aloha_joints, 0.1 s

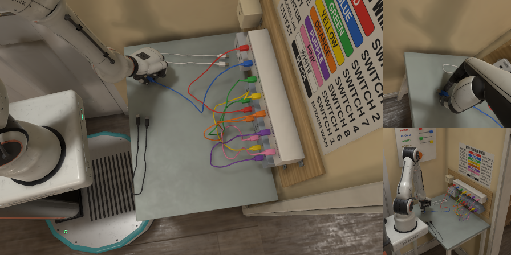R joints -34 27 141 3 -28 7, 408 272 22, -1 -3 -100, 78 63 -3, 7, tips 21 47 176, 22 88 178, 9 64 89, -14 61 79, -32 60 72. Torso joints 556. Camera 451 -270 920, 7 32 -95, 97 -24 -1
[-0.601, 0.478, 2.468, 0.044, -0.489, 0.125, 0.05, 0.021, 0.047, 0.176, 0.022, 0.088, 0.178, 0.009, 0.064, 0.089, -0.014, 0.061, 0.079, -0.032, 0.060, 0.072, 0.556]

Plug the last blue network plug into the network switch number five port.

[-0.600, 0.478, 2.463, 0.042, -0.482, 0.123, 0.06, 0.021, 0.047, 0.176, 0.022, 0.088, 0.179, 0.009, 0.064, 0.090, -0.015, 0.061, 0.079, -0.032, 0.060, 0.072, 0.556]
